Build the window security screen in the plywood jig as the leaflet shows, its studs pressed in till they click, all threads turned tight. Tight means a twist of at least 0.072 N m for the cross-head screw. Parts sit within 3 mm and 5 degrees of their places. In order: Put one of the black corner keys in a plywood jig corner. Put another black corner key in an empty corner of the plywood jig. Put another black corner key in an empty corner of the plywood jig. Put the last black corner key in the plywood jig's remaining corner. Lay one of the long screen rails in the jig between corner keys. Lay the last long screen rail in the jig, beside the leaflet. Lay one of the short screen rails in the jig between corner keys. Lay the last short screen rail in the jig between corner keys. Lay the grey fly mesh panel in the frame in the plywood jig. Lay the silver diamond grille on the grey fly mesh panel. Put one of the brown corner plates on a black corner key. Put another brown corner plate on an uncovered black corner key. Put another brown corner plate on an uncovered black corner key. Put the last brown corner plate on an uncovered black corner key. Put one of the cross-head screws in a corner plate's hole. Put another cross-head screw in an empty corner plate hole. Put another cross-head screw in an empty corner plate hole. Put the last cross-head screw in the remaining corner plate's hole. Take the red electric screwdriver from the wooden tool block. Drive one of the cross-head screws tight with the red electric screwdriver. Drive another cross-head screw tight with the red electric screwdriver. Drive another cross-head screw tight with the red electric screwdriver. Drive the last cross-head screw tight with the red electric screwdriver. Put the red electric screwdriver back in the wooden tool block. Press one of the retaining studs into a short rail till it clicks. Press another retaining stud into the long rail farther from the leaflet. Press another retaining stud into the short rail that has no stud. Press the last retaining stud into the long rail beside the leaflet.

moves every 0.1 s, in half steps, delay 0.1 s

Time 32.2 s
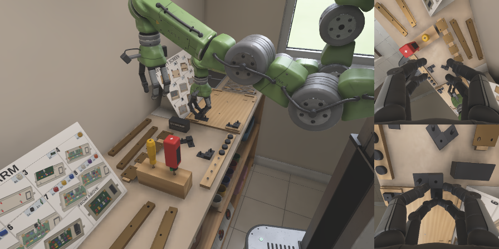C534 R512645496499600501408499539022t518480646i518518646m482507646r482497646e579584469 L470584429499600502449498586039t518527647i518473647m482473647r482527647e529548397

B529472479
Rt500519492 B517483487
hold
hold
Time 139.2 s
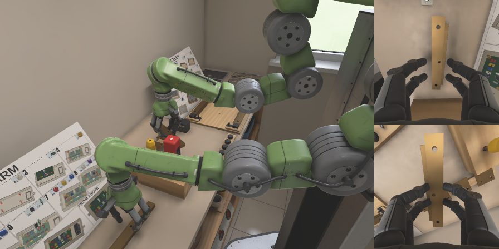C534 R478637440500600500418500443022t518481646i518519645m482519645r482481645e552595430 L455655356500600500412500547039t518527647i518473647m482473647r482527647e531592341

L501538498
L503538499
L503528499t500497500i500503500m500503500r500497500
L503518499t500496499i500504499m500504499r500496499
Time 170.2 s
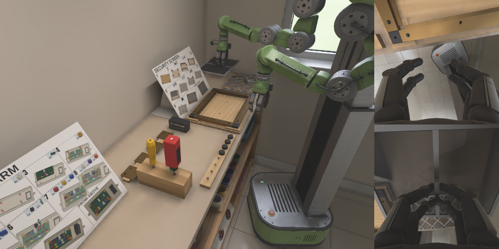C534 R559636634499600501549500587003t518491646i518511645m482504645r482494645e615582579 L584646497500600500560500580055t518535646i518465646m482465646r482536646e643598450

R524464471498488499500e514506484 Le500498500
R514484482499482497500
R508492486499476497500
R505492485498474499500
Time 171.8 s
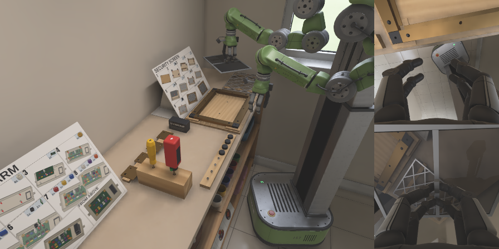C534 R565626615500600500465500594003t518491646i518511645m482504645r482494645e623586568 L584646497500600500560500580055t518535646i518465646m482465646r482536646e643598450

R504496476500464500500
R504494476500464500500
R504494477498466499500
R503496479498468499500
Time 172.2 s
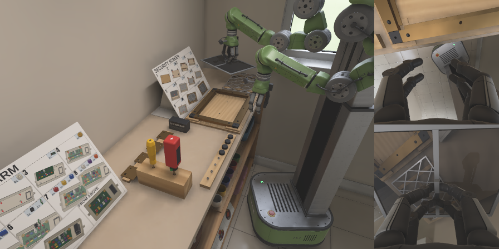C534 R566625610500600501441499581003t518491646i518511645m482504645r482494645e624587566 L584646497500600500560500580055t518535646i518465646m482465646r482536646e643598450

R500496480500472500500
R499498482500474500500
R498498484500478500500
R496498485498480499500
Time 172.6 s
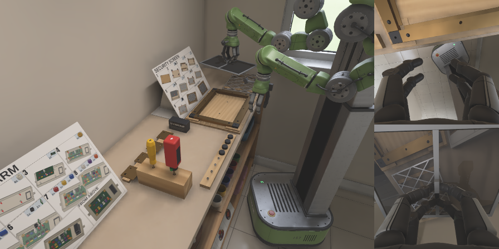C534 R565625607500600500426500567003t518491646i518511645m482504645r482494645e625588564 L584646497500600500560500580055t518535646i518465646m482465646r482536646e643598450

R492498483497480501500
R489498480499478502500
R485500474500476500500
R480500467500472500500
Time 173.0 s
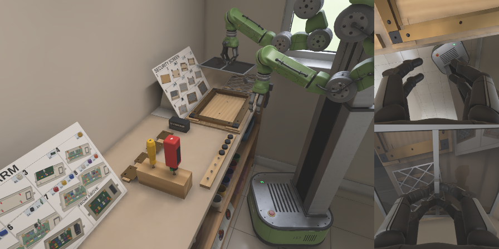C534 R563625603500600500416500554003t518491646i518511645m482504645r482494645e624588564 L584646497500600500560500580055t518535646i518465646m482465646r482536646e643598450

R473500457500470500500
R469500447500470500500
R474498440499470502500
R481496441499472502500
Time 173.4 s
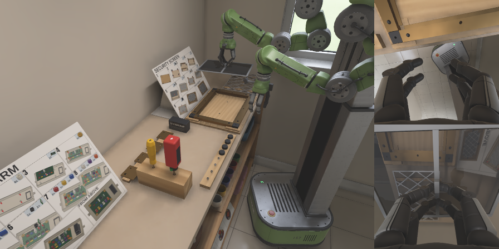C534 R557626593500600500406500534003t518491646i518511645m482504645r482494645e623588561 L584646497500600500560500580055t518535646i518465646m482465646r482536646e643598450

R487496446500472500500
R492498455500474500500
R495498463499476502500
R495500472497478501500
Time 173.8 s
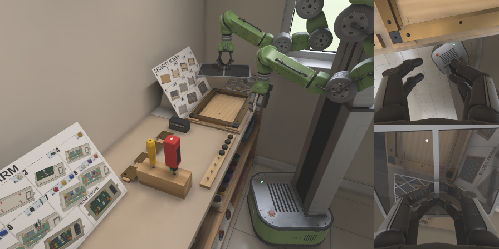C534 R554625582500600500401500514003t518491646i518511645m482504645r482494645e623589559 L584646497500600500560500580055t518535646i518465646m482465646r482536646e643598450

R498500484498486499500
R501498494
Re497514501
hold
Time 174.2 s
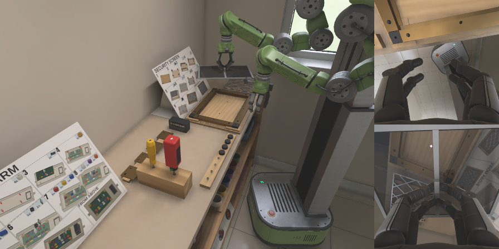C534 R553625579500600500400500506003t518491646i518511645m482504645r482494645e622589558 L584646497500600500560500580055t518535646i518465646m482465646r482536646e643598450

hold
hold
hold
R499498488500490500500
R495500478500480500500
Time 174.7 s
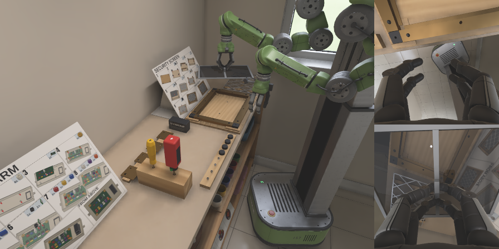C534 R553625579500600500400500505003t518491646i518511645m482504645r482494645e622589558 L584646497500600500560500580055t518535646i518465646m482465646r482536646e643598450

R494502473500476500500
R494502473499474502500
R493504473499474502500
R493508471500474500500
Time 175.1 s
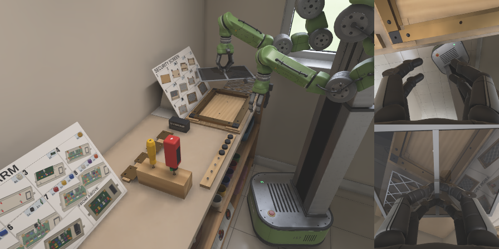C534 R551626573500600499401500486003t518491646i518511645m482504645r482494645e622590557 L584646497500600500560500580055t518535646i518465646m482465646r482536646e643598450

R493510471500472500500
R492514468500472500500
R492518464500472500500
R491522461499470502500e500512491
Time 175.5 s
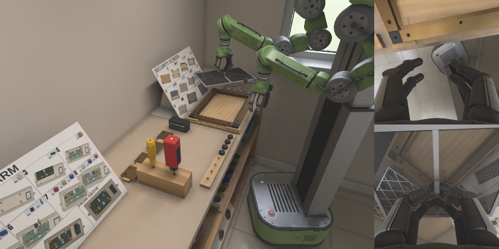C534 R549629567500600500406500466003t518491646i518511645m482504645r482494645e620593556 L584646497500600500560500580055t518535646i518465646m482465646r482536646e643598450

R490526458499468502500e500512491 Le500498500
R494530455500468500500e500514489 Le500496500
R495532452500466500500e500512489
R495532452499466502500
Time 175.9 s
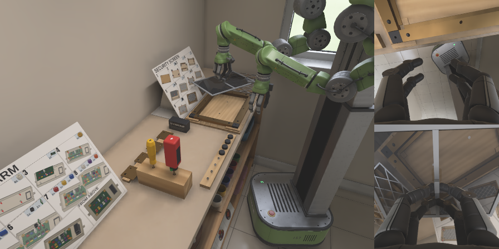C534 R547635557501600500417501445003t518491646i518511645m482504645r482494645e620596553 L584646497500600500560500580055t518535646i518465646m482465646r482536646e643598450

R496534450499466502500
R496534450497466501500
R495532452498464499500
R497530453500464500500
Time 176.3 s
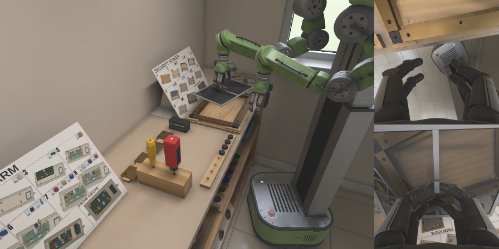C534 R546643547500600500434500425003t518491646i518511645m482504645r482494645e620601551 L584646497500600500560500580055t518535646i518465646m482465646r482536646e643598450

R496526454499468502500
R498524460499472502500
R500522471499480502500
R501518483499488502500
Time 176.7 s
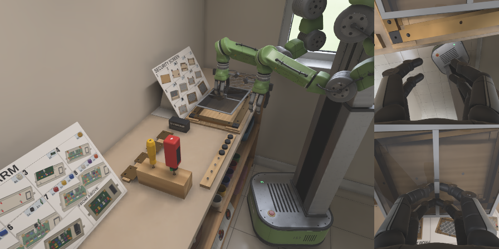C534 R545649538500600500453500412003t518491646i518511645m482504645r482494645e619604549 L584646497500600500560500580055t518535646i518465646m482465646r482536646e643598450

R501510494
hold
hold
hold
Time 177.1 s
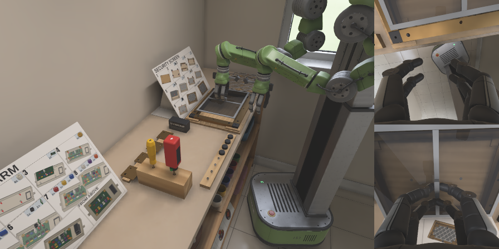C534 R545651536500600500456500410003t518491646i518511645m482504645r482494645e619605549 L584646497500600500560500580055t518535646i518465646m482465646r482536646e643598450

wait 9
R502500501
hold
hold
hold
R499504502501500503500
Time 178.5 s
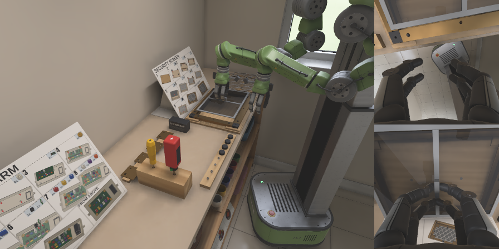C534 R544652536499600500456500410003t518491646i518511645m482504645r482494645e619605549 L584646497500600500560500580055t518535646i518465646m482465646r482536646e643598450

R497510501499500506500
R497514501499498508500
R499514502
R502512501
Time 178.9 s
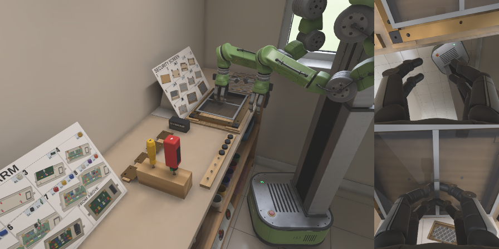C534 R544655537496600499457497410003t518491646i518511645m482504645r482494645e621608549 L584646497500600500560500580055t518535646i518465646m482465646r482536646e643598450

R503508499
R503504499
hold
R504498502
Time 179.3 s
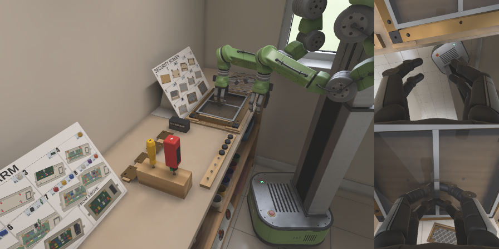C534 R544656537496600499457497410003t518491646i518511645m482504645r482494645e621608549 L584646497500600500560500580055t518535646i518465646m482465646r482536646e643598450

R507498503
R510498502
R510498502
R506502501
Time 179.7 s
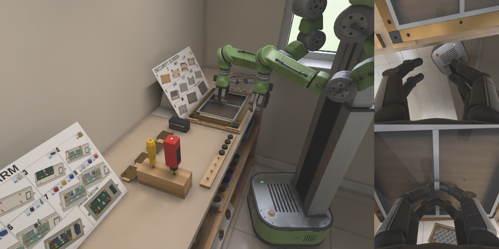C534 R545656537495600499457497410003t518492645i518511645m482504645r482494645e623608549 L584646497500600500560500580055t518535646i518465646m482465646r482536646e643598450

R504506502
R504506502
R504506500501500498500
R504506500
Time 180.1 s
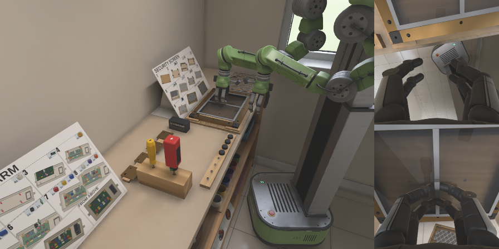C534 R545657537496600499456498410003t518492645i518511645m482504645r482494645e623609549 L584646497500600500560500580055t518535646i518465646m482465646r482536646e643598450

R504508500500500496500
R504508500500500496500
R504508500502500496500
R504508500502500496500
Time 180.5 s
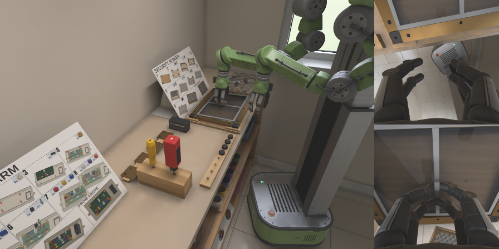C534 R545659537498600500456499410003t518492645i518511645m482504645r482494645e621608549 L584646497500600500560500580055t518535646i518465646m482465646r482536646e643598450

R503508499502500496500
hold
R501508498
hold
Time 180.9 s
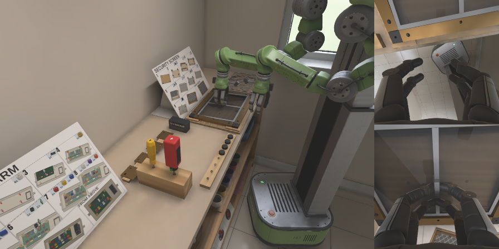C534 R544659537500600500456500410003t518492645i518511645m482504645r482494645e620608549 L584646497500600500560500580055t518535646i518465646m482465646r482536646e643598450

hold
R503506499 L500500500
R502502501
R500502500
R500502500500500500500
R498498499
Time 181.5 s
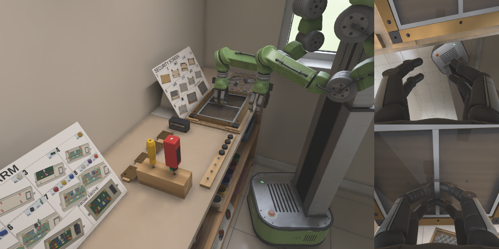C534 R544659537500600500456500410003t518492645i518511645m482504645r482494645e619608549 L584646497500600500560500580055t518535646i518465646m482465646r482536646e643598450

R500498500
R502500501
R502502501
R502502501
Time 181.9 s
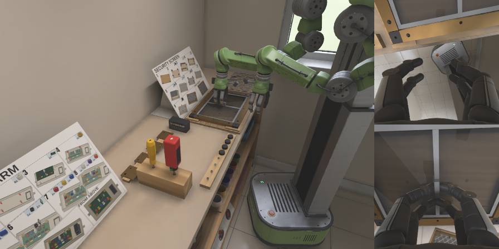C534 R544659537500600500456500410003t518492645i518511645m482504645r482494645e619608549 L584646497500600500560500580055t518535646i518465646m482465646r482536646e643598450

R503502499
R503502499
hold
R503500499
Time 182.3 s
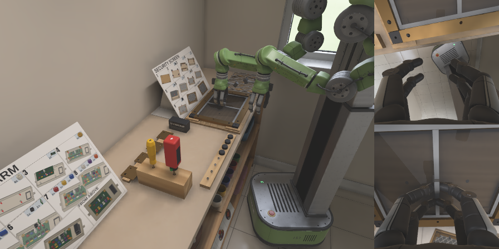C534 R544660537500600500456500410005t518490646i518511646m482504646r482493646e619608549 L584646497500600500560500580055t518535646i518465646m482465646r482536646e643598450

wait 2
Rt500512494i500481491m500481490r500519490
Rt500499500i500499500m500499500r500501500
Ri500501500m500501500r500499500
Rt500499500i500501500m500501500r500499500
Rt500499500i500502500m500501499r500499499
Rt500498499m500502499r500498499
Rt500492500i500508500m500511500r500491500
Rm500512501r500491501
